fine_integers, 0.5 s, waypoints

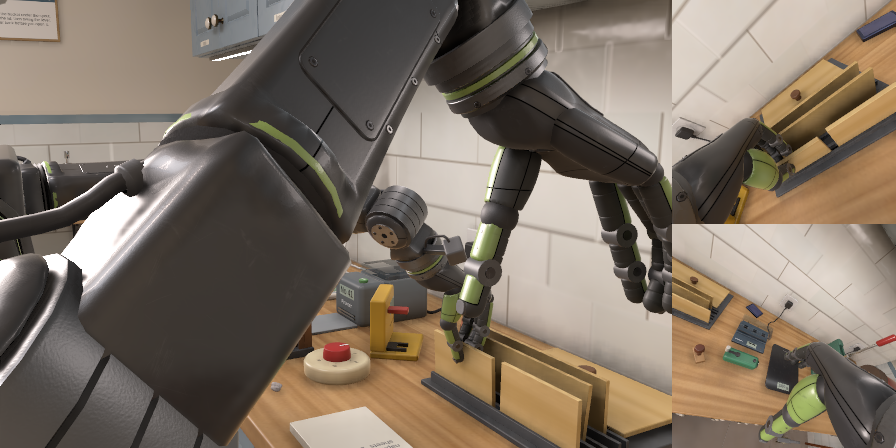R 395 -425 292, -1 0 -100, 97 -26 -1, 96, tips 15 -12 123, 21 106 124, 4 106 125, -13 107 122, -28 104 102. L 638 -19 74, 0 0 -100, -100 0 0, 0, tips 16 -37 124, 25 -52 126, 4 -53 125, -12 -53 121, -27 -52 109. Base. Camera 91 -719 406, 44 88 -17, 89 -45 -1
39462,-42538,29237,-24858,-19137,71,9600,1493,-1202,12307,2112,10564,12424,394,10632,12533,-1255,10667,12163,-2815,10435,10223,63791,-1938,7403,22226,-22198,-101,16,1599,-3735,12411,2453,-5209,12552,442,-5293,12461,-1195,-5284,12142,-2737,-5159,10893,0,0,0

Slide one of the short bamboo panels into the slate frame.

39447,-42536,29238,-24860,-19136,75,9600,1492,-1200,12307,2112,10562,12425,393,10631,12533,-1256,10666,12164,-2816,10434,10224,63457,-1761,12229,22054,-22450,-145,0,1935,-7095,10667,1955,-3315,11654,470,-4546,12089,-1149,-4910,11966,-2701,-4965,10849,8,12,-1
